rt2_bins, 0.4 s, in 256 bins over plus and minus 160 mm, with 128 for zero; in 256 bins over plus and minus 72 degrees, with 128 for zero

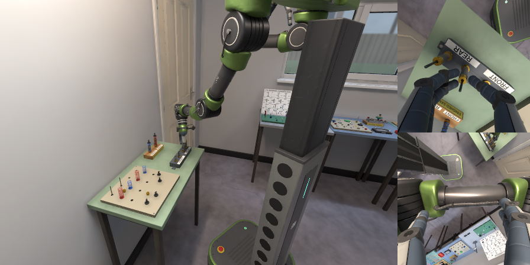R 250 -232 1642, 0 0 -100, 100 0 0, 126, tips 0 -75 146, 12 74 147, -12 74 147. L 565 153 919, 10 -5 -99, -90 41 -11, 16, tips 0 17 145, 12 -16 147, -12 -16 147. Base. Camera -365 775 1537, 70 -57 -43, -63 -78 2

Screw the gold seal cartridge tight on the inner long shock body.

0 128 128 128 128 128 128 0 128 128 128 128 128 128 128 128 128 128 127 128 128 127 216 223 128 128 128 128 128 128 128 128 128 128 128 128
